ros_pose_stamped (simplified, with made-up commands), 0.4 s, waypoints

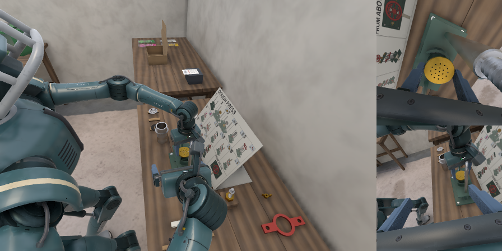R 369 -231 319, 21 81 -55, 95 -30 -7, 110. L 504 -81 147, -1 0 -100, -98 17 1, 56. Base. Camera 209 -491 749, 44 60 -67, 83 -56 5
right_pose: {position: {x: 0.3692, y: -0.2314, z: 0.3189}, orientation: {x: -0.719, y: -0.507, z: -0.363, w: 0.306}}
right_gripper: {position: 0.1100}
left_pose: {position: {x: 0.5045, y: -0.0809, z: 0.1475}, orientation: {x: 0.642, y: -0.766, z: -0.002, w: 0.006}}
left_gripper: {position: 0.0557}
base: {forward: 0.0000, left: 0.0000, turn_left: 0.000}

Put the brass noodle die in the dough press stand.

right_pose: {position: {x: 0.3690, y: -0.2313, z: 0.3191}, orientation: {x: -0.719, y: -0.507, z: -0.363, w: 0.306}}
left_pose: {position: {x: 0.5063, y: -0.0798, z: 0.1375}, orientation: {x: 0.639, y: -0.769, z: 0.001, w: 0.002}}
left_gripper: {position: 0.0458}
